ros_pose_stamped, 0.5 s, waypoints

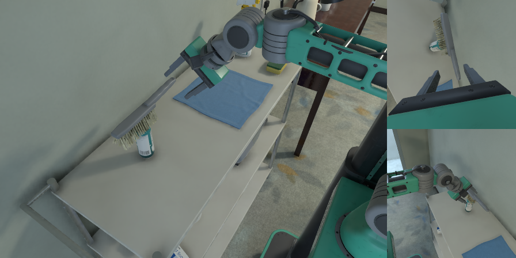R 44 -584 276, 3 -65 -76, 3 -76 65, 70. Camera 556 -195 767, -57 -39 -72, -55 84 -1
pose: {position: {x: 0.0436, y: -0.5840, z: 0.2760}, orientation: {x: 0.938, y: 0.020, z: 0.010, w: 0.345}}
gripper: {position: 0.0704}

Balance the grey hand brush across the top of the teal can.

finished: true
